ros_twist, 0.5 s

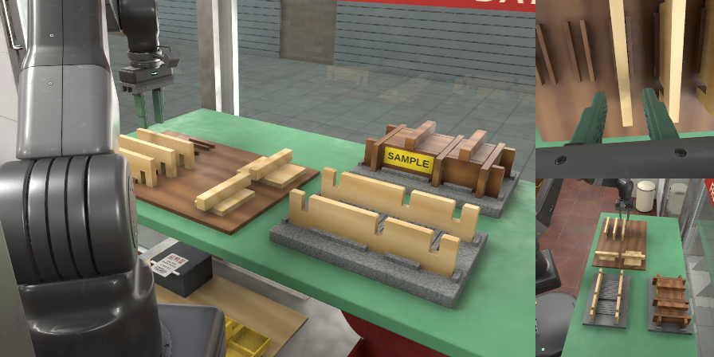R 666 118 98, -1 -1 -100, -87 50 0, 35. Base. Camera -330 -223 431, 90 7 -42, 8 -100 1

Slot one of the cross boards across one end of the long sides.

twist: {linear: {x: -0.008, y: -0.012, z: -0.060}, angular: {x: 0.00, y: 0.00, z: 0.00}}
gripper: {position: 0.035}
cmd_vel: {linear: {x: 0.000, y: 0.000}, angular: {z: 0.000}}
